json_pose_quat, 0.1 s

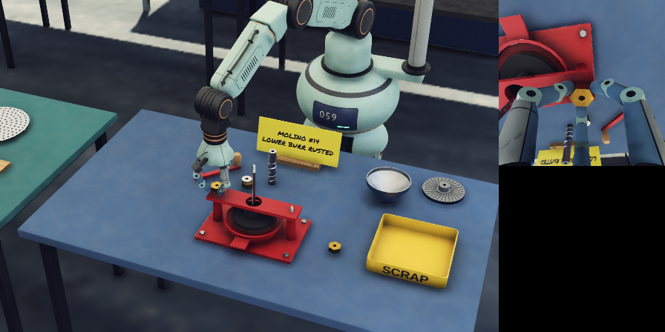R 624 -172 903, -1 0 -100, -62 -79 1, 27, tips 0 -21 146, 19 11 146, -19 10 146. Base. Camera 2041 475 2047, -77 -30 -57, -36 93 0
{"arm": {"position": [0.624, -0.172, 0.903], "rotation": [0.003, 0.945, -0.326, -0.003], "gripper": 0.027, "thumb": [0.000, -0.021, 0.146], "index": [0.019, 0.011, 0.146], "middle": [-0.019, 0.010, 0.146]}, "base": [0.000, 0.000, 0.000]}

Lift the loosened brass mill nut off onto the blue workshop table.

{"arm": {"position": [0.623, -0.172, 0.904], "rotation": [0.002, 0.994, -0.107, -0.004], "gripper": 0.012, "thumb": [0.000, -0.009, 0.140], "index": [0.005, 0.003, 0.138], "middle": [-0.004, 0.002, 0.139]}}
